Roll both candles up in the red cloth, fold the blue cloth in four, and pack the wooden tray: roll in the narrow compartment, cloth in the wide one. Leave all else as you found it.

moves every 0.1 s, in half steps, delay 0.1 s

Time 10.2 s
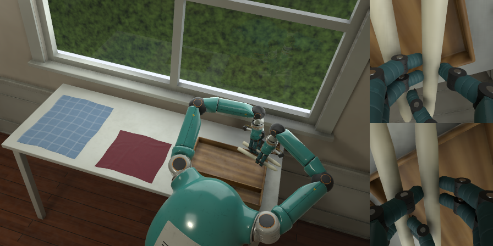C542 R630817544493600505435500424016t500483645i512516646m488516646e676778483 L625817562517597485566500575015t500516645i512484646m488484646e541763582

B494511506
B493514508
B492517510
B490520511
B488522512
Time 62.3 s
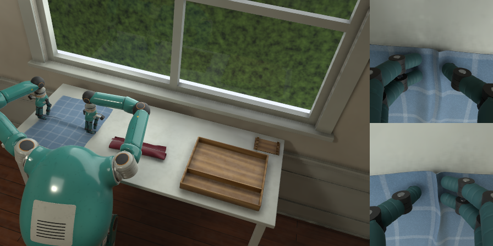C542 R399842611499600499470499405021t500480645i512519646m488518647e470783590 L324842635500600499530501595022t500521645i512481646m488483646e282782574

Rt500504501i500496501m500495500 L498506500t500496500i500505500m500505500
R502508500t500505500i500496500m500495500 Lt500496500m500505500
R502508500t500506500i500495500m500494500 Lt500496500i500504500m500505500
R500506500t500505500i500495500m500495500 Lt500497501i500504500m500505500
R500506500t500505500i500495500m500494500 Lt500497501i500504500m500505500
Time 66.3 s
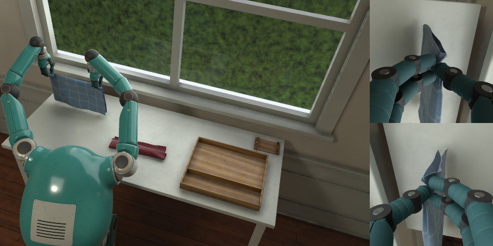C542 R407785643503597525472525407000t500491645i512505647m488502647e456758581 L334786664506597523528476593000t500512645i512497646m488499647e310764588

hold
hold
L500500500502500500500
L500500500
hold
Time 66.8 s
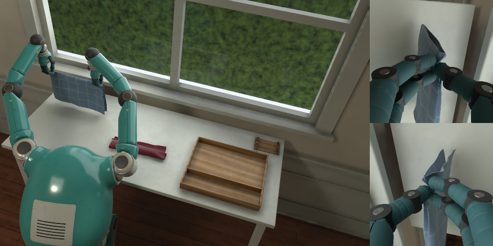C542 R408784644503596528472527408000t500491645i512505647m488502647e455758581 L335784666505597525528475593000t500512645i512497646m488499647e312763589

hold
R498506491498500500500 L497508493
R496516483496500499500 L496516483498500500500
R491528469494502499500e518502502 L491526469496500499500
R487538458492502498500e522504503 L489536458494500499500
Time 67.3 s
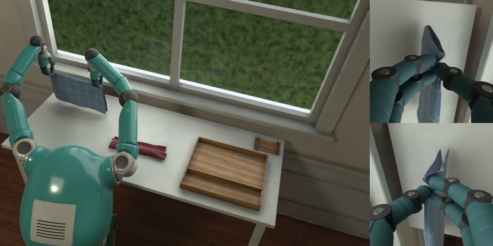C542 R407785643503596526472526408000t500491645i512505647m488502647e456758581 L334786664505597524528475593000t500512645i512497646m488499647e309764588

R483546447493502496500e523508505 L485546447494500499500
R481554440493500496500 L483552441494500499500
R480558434494500499500 L480558434
R481560432 L480560434
R481562432 L481562432
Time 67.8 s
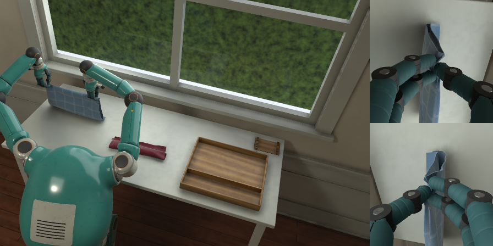C542 R403798628506598521472522407000t500491645i512505647m488502647e463761582 L330798650506598521528479594000t500512645i512497646m488499647e291771578

R481564432e515514506 L481562432
R481562432496500499500e509512504 L481562432
R481562432e503516507 L481562432
R479564431e498516508 L481562432500500502500
R479562431 L480564434
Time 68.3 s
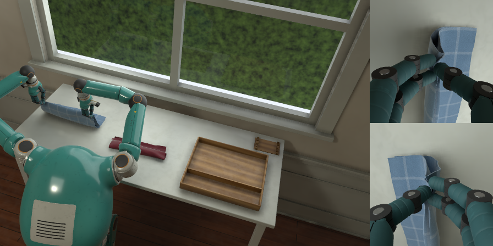C542 R397815610506598520472521406000t500491645i512505647m488502647e467765584 L325815631506598520528479594000t500512645i512497646m488499647e276777562

R481560432 L480562434
R480562434 L480560434
R481556438498500501500 L481554438498500500500
R484548445 L484548445496500499500
R486540454496500501500e485510505 L486540454496500501500
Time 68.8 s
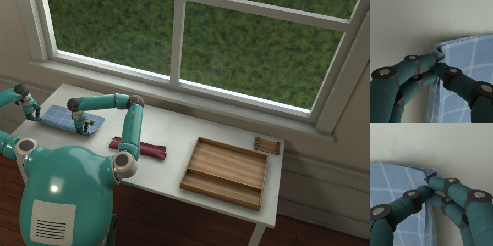C542 R392831592506598520472521406000t500491645i512505647m488502647e463770587 L319832613506598520528479594000t500512645i512497646m488499647e268780545

R488530462496500501500 L490532465496500501500
R494520474496500501500 L493520476496500501500
R495512485 L495512485
R497506493498500501500 L498506491498500500500
hold
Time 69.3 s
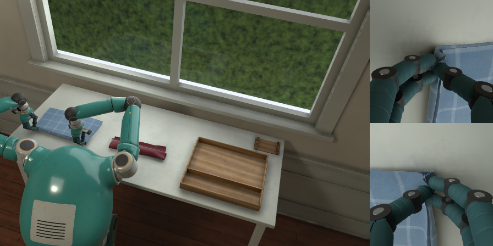C542 R389839583505598517471518406000t500491645i512505647m488502647e459773587 L317839605505598517528482594000t500512645i512497646m488499647e266781537

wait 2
Rt500509495i500493496m500493496 Lt500491495i500505497m500507496
Rt500498499i500504499m500506499 Lt500501498i500494500m500494499
Rt500486500i500517500m500519500 Lt500512500i500481501m500480500
Rt500482501i500520500m500523500 Lt500515501i500478501m500476500
Lt500513502m500480501
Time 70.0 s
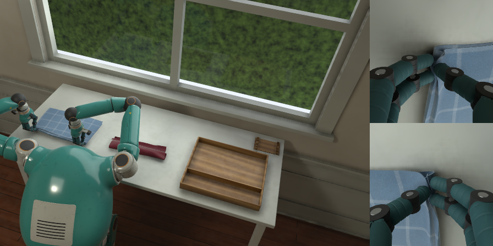C542 R389839582505599516471517406012t500484645i512514646m488513646e459773588 L317839604505598517528483595013t500518645i512486646m488488646e266781537

Lt500506500m500490500
hold
Lt500501500
hold
R500500498
hold
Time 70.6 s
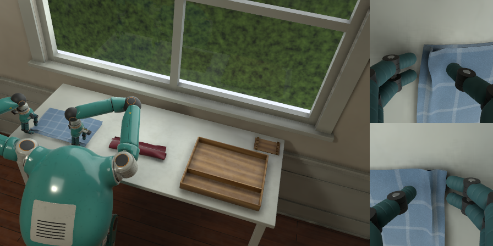C542 R389839582505599516471517406036t500473646i512526646m488526646e459773588 L317839604505598517528483595036t500527646i512474647m488474646e266781537

R499498498 L499498498
R499496498 L499496496
R497490493 L497490493
R496482489500502500500 L499482494500502500500
R493474486498506500500 L503474497498506501500
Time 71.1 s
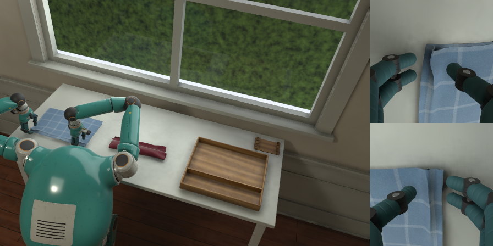C542 R389837581505599516471517406036t500473646i512526646m488526646e458772587 L316837603505598517528483594036t500527646i512474647m488474646e266781535

R487468487496514501500 L512468509495514503500
R478464489495524505500 L526464531493526504500
R473464494492536506500 L539462554490536506500
R470464495488544507500e481482492 L551462571488546507500
R466464498488550507500e479480491 L558464579488552507500e557482618
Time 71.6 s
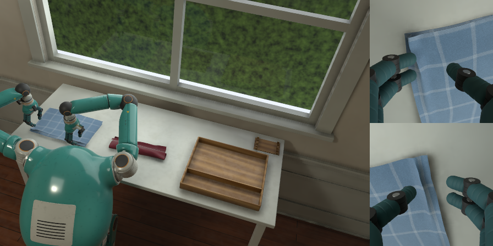C542 R384829578505599510451511414036t500473646i512526646m488526646e455768586 L323829611504599510549489587036t500527646i512474647m488474646e269780547

R465464502488552507500e479484491 L560466579490552508500
R461470509490554508500e474484490 L563468572492554506500
R457476519492558506500 L568476561493558504500
R454484530497562503500 L569482549497562503500
R450488540500564502500 L572488537500566502500
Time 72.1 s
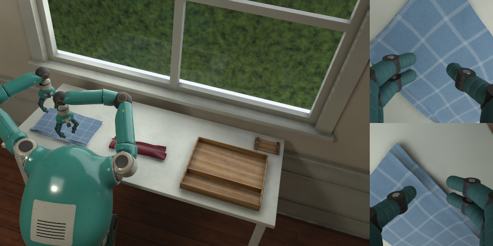C542 R373821581501600500414501449036t500473646i512526646m488526646e448764583 L340820629500600500586500551036t500527646i512474647m488474646e286776575

R448492546500566502500 L575492530500566500500
R446494549500568502500 L576496528500568500500
R448494548502564500500e441500480 L572496527500564500500
R453496543502558500500e444496477 L566496524500558498500
R463496535502546500500 L553494518502548499500
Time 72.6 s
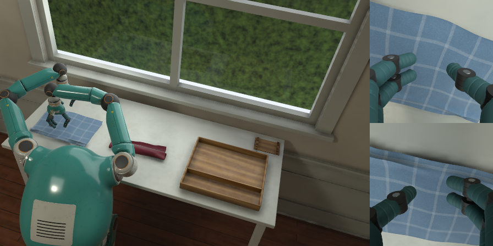C542 R359818593501600499400501507036t500473646i512526646m488526646e433764579 L360819637499600499600501493036t500527646i512474647m488474646e303776589

R474496523502532500500 L536496512502534499500
R485498513502520500500 L521498507500520500500
hold
L502500500
R500500500
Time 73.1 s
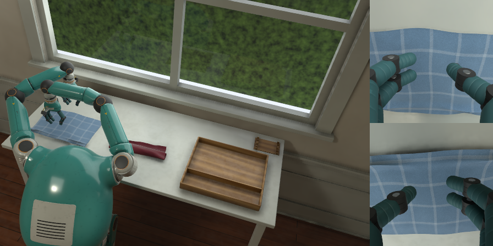C542 R354818598501600500404501529036t500473646i512526646m488526646e425765576 L367818640500600499596500471036t500527646i512474647m488474646e310776593

hold
R500506500 L500506500
R499516496 L498516500
R497534493500500502500 L496534499
R494554490 L497552497502498500500e484514496
R494566488500498502500 L497566497e482518496
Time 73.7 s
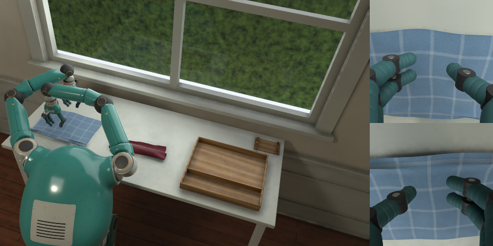C542 R354825596500600500404500529036t500473646i512526646m488526646e426767578 L366825639499600500596501471036t500527646i512474647m488474646e308778593

R493568484500498502500 L497568497502498500500
R495562487 L497562497
R496550491e501518506 L496550499
R499536496e501512504 L498536500
R500524500e501508502 L500524500
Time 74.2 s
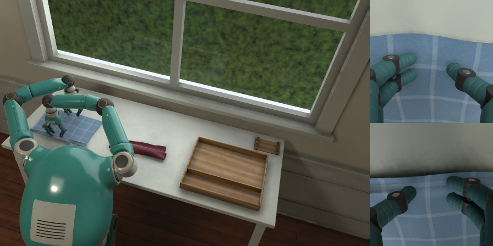C542 R352839594499600500404499528036t500473646i512526646m488526646e426773580 L365839639499600501596501472036t500527646i512474647m488474646e306783593

R500516500 L500516500
R500510500 L500510500
R500506500 L500504500
L500504500
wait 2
Rt500504500i500496500m500496500 Lt500495500i500505500m500505500
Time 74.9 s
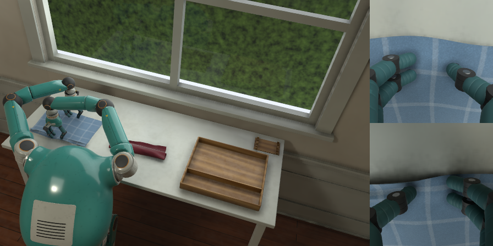C542 R352842594499600500404499528036t500473645i512526646m488526646e426774581 L366842639500600501596501472036t500527645i512474647m488474646e305785593

L500506500
R498506500t500504500m500496500 Lt500495500i500505500
Rt500504500i500496500m500496500 Lt500495500i500505500m500505500
Rt500504500m500496500 L498508500t500495500i500505500m500505500
Rt500504500i500496500m500496500 Lt500495500i500505500m500505500
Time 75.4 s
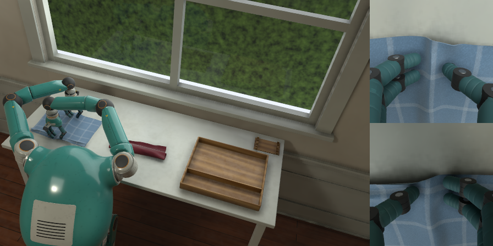C542 R352842593499600500404499528027t500477645i512521646m488522646e426774581 L366842639500600501596500472024t500521645i512480647m488480646e305785593

Rt500504500i500496500m500496500 Lt500496500i500505500m500505500
Rt500504500i500496500m500496500 Lt500496500i500505500m500504500
Ri500496500m500496500 Lt500496500i500505500m500504500
Rt500503500i500496500m500496500 Lt500496500i500505500m500504500
Rt500503500i500496500m500496500 Lt500496500i500505500m500504500
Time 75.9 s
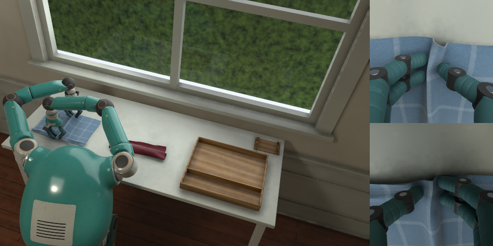C542 R352842593499600500404499528016t500482645i512516646m488516646e426774581 L366842638500600501596500472011t500515645i512488647m488486646e305785593

Ri500496500m500496500 Lt500496501i500505500m500504501
Rt500503501i500496501m500496501 Lt500496501i500505500m500504501
R500508502t500503501i500496501m500496501 Lt500496500i500506500m500505500
Rt500504501i500495500m500495500 L498508501t500500499i500506500m500506500
R500508500t500505500i500494500m500494500 Lt500500499i500507499m500507499
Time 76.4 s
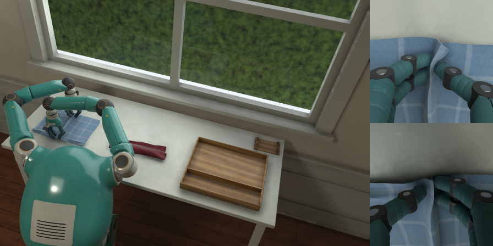C542 R352842594499600500404499528008t500486646i512511647m488511647e426774581 L366842638500600501596501472003t500512646i512493648m488490647e305785593

R500508500t500501500i500494500m500494500 Li500507499m500507499
R500506500i500494500m500494500 L500508500t500496498i500504498m500503498
Ri500498499m500493499 Lt500490497i500507497m500506497
Rt500505498i500496498m500496498 Lt500486495i500510495m500509496
Rt500510497i500493497m500494497 L500506500t500485494i500510495m500510496
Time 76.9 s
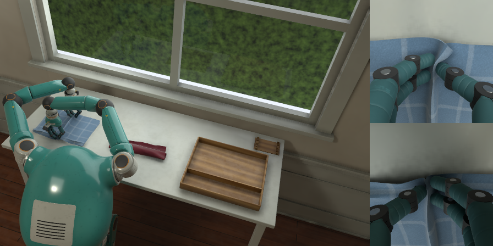C542 R352841594499600500404498528002t500486646i512507647m488504648e426774581 L365842639500600501596501472002t500513646i512496647m488493647e305785593

R502506500t500513494i500489495m500491495 Lt500486494
Rt500513494
hold
Rt500512495
Ri500490496
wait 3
R502496500 L500498500
R501486502 L500488498
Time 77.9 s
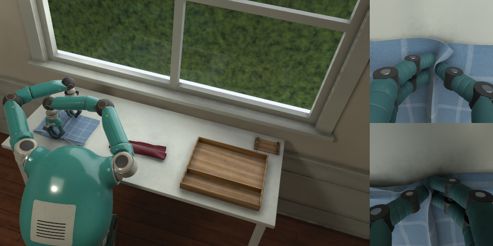C542 R352841594499600500404499528000t500489645i512505646m488505647e426774581 L365842638499600501596501472001t500513646i512496647m488493647e305785593

R501466502500498498500 L500466498
R503444503 L499442496498498500500
R506422501500496498500 L495422497498496500500
R506410501498492500500e502458482 L494410499500494500500
R508402500498490500500e499454479 L494404501500490500500
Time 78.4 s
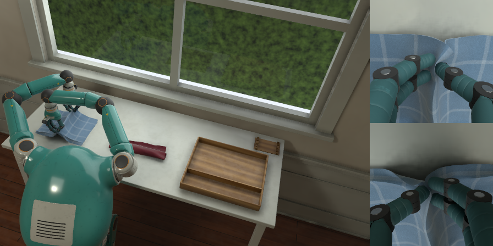C542 R353828594500600500403500525000t500489645i512504646m488505647e426770579 L365828638500600500597500474001t500513646i512497647m488493647e306780593

R514402501500486498500e503458480 L495402503498486500500
R528410511501478496500e509466486 L493408511499478498500
R544420522501468496500e518468492 L494420517501468496500
R560432534499456494500 L492434525501456494500
R571440541500448492500 L493442529501448494500
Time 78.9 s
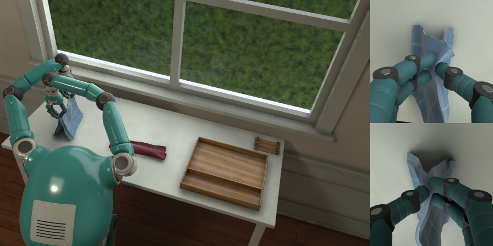C542 R363802598503600500400503499000t500489645i512504646m488505647e431758575 L363802642503600501600497500000t500513646i512497647m488494647e311769591

R576450546502446490500 L496450534501446494500
R577456550504446491500 L500456535502446492500
R575466558506448491500 L505466534504450491500
R571478566510452490500e539492507 L511478533506452491500
R567490575512456491500e539496507 L519488535510456494500
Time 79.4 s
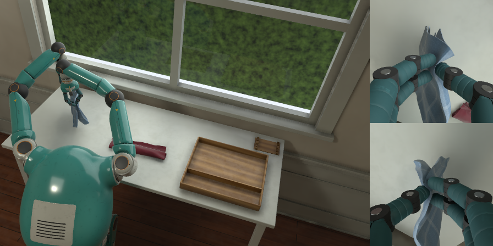C542 R381792611508599506410510457000t500489645i512504646m488505647e440756577 L363792650509600505590490543000t500512646i512497646m488494646e317765592

R566496581514458491500e541500507 L527496535510458494500
R565500583516458491500 L529500533510458492500
R565500583516458491500 L529502533512460493500
R563500582516458491500 L527500533512460493500
R563500582516458491500 L527500533510460492500
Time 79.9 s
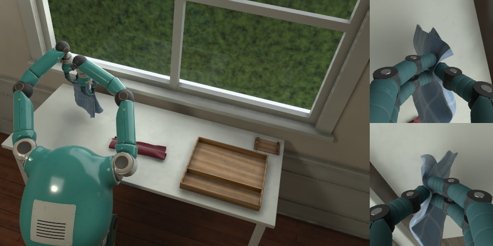C542 R399791633510597523435524428000t500490645i512504646m488504647e451757579 L371791660511598518566479572000t500511645i512498646m488496646e323764594

R565500583516458491500 L529502533510460492500e522492501
R565500583516460493500 L529502533512460493500
R567500585516460493500 L529498533512458493500
R565500583516460491500e538514505 L529500533510460492500
R559500575516462493500e532510503 L526500531510464492500
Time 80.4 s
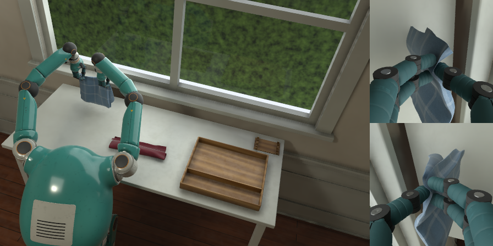C542 R417791656504592539467538413000t500490645i512504646m488504647e462761582 L378791669509595531533468589000t500511645i512498646m488496646e330763595

R552498567514466493500 L523502526508468494500
R538500550510474494500 L516500518507474496500
R525500533507484497500 L511500513505484497500
R511498515504492499500 L504500507502492499500
R503500505
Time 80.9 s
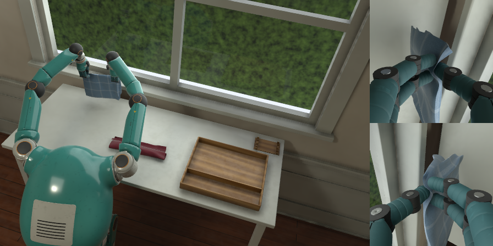C542 R428791670498588547491547412000t500490645i512504646m488504647e467764584 L383791675505592538509461592000t500511645i512498646m488496646e338763596

L500500500
hold
hold
hold
B500498499
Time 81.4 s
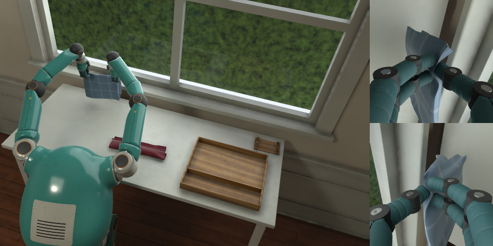C542 R428791670498588548491547412000t500490645i512504646m488504647e467764584 L383791675505592538509461592000t500511645i512498646m488496646e338763596

B499495498
B499491498
B499488497
B498484495
B498481494
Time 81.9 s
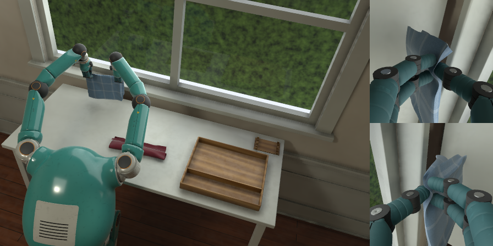C542 R433791669499588548490547412000t500490645i512504646m488504647e471764582 L389791674506592538510461592000t500511645i512498646m488496646e342763595

B497477493
B497474492
B497472491
B497470490
B496467490
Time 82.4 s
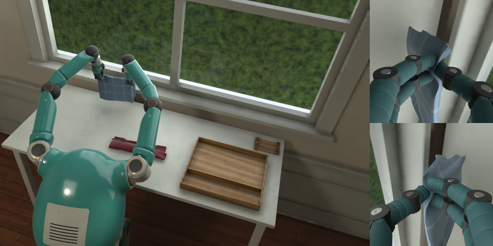C542 R452791665500588548488547413000t500490645i512504646m488504647e486764577 L407791671507592538513461591000t500511645i512498646m488496646e357763594

B496465489
B496464489
B496463488
B495461488
B495461488
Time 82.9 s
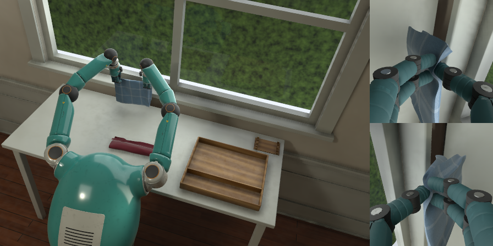C542 R481791657502588547483547413000t500490645i512504646m488504647e513764567 L437791665509592538517461591000t500511645i512498646m488496646e385763590

B495461488
B496461488
B496462488
B496463488
B496464488
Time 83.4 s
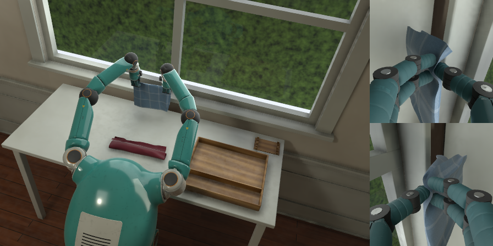C542 R509791648504588547479547414000t500490645i512504646m488504647e537764557 L466791658510592537521461590000t500511645i512498646m488496646e410763586

B496465489
B496467490
B496469491
B497472492
B497475492
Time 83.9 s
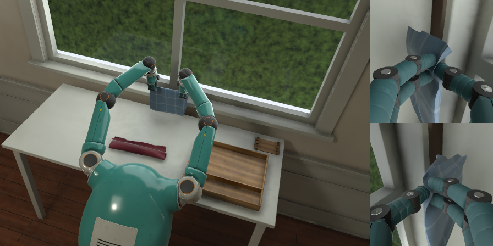C542 R532791640506588547476547415000t500490645i512504646m488504647e556764548 L489791652512592537524461589000t500511645i512498646m488496646e431763582

B498478493
B498481494
B498485495
B499488496
B499492498
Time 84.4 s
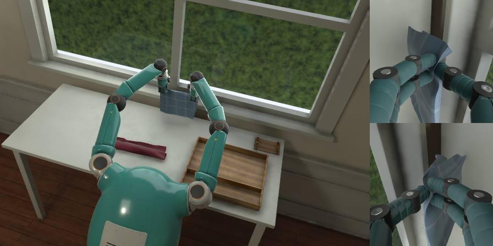C542 R544791635507588547475547416000t500490645i512504646m488504647e566764543 L501791648512592537526461588000t500511645i512498646m488496646e441763579

B500495499
hold
hold
R500500500
hold
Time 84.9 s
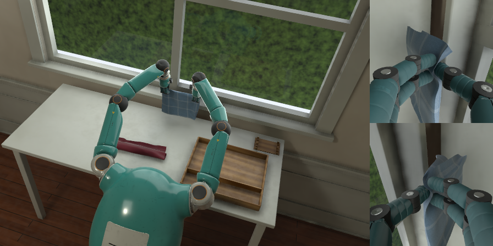C542 R546791635507588547474547416000t500490645i512504646m488504647e568764542 L503791647513592537527461588000t500511645i512498646m488496646e444763579

hold
hold
hold
hold
hold
hold
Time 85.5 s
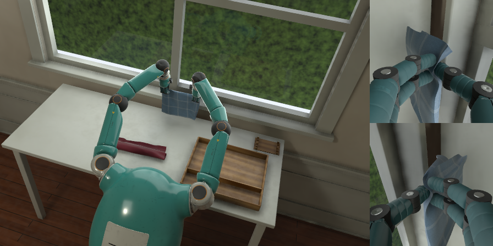C542 R546791635507588547474547416000t500490645i512504646m488504647e569764542 L503791647513592537527461588000t500511645i512498646m488496646e444763579

hold
hold
R498510500 L498510500498500501500
R494522499498500500500 L494522501496500501500
R490540498494500501500 L490538500493500503500
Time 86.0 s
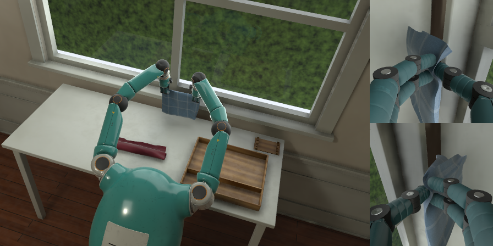C542 R546791635507588547474547416000t500490645i512504646m488504647e569765542 L503792647512592536527462589000t500511645i512498646m488496646e444763579

R487550493489502502500 L485550494491500504500
R485554478484502500500 L482554479490498506500
R482554463478502499500 L479554464491498504500
R479552448478502499500 L479550448491500502500
R477550437480502499500e526508494 L479550438493500503500
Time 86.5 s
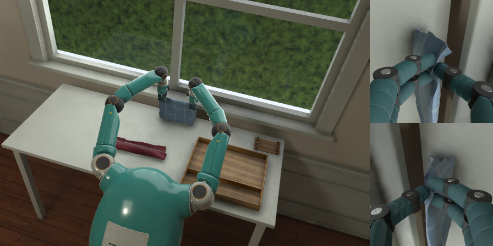C542 R542804630508593536473537411000t500490645i512504646m488504647e570769544 L499805643509595529527470591000t500511645i512498646m488496646e437768581

R481552432485502501500e540506489 L481550432495500503500
R481556430489500502500e546512486 L481556430496500501500
R481560430493500503500e549516485 L479560430494500501500
R479560431495500503500e542514485 L479560431
R479560431496500501500 L481558432496500501500
